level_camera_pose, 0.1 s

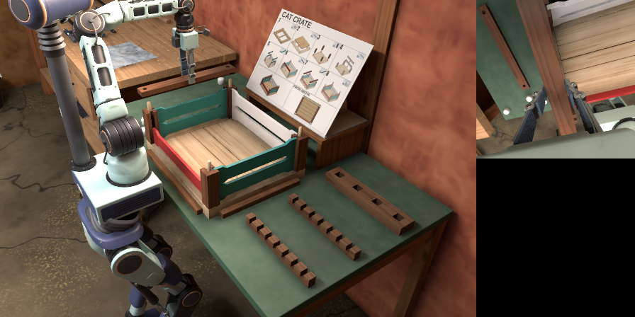R -195 724 1562, 0 100 1, 55 1 -84, 44. Base. Camera 1001, 0 58 81, 100 0 0
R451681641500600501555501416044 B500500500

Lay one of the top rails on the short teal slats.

R453685639501600500555500416034
